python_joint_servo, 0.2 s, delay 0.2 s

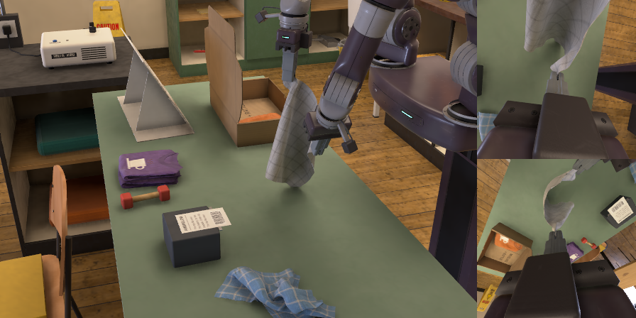R joints -17 7 14 111 -2 46 -124, 391 -95 333, 5 -1 -100, 61 79 3, 2. L joints -7 9 49 103 64 34 -142, 360 37 193, -1 -51 -86, -100 1 0, 2. Torso joints 810. Base. Camera 847 1189 815, -22 -86 -47, -97 25 -1
right.servo_j([-0.293, 0.116, 0.236, 1.936, -0.032, 0.805, -2.166])
right.gripper.move(0.002)
left.servo_j([-0.124, 0.151, 0.848, 1.790, 1.123, 0.599, -2.482])
left.gripper.move(0.002)
torso.move(0.810)
base.move(0.000, 0.000, 0.000)

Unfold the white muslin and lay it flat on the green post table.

right.servo_j([-0.246, 0.084, 0.252, 1.980, -0.023, 0.794, -1.996])
right.gripper.move(0.000)
left.servo_j([-0.200, 0.134, 0.650, 1.927, 0.818, 0.500, -2.117])
left.gripper.move(0.000)
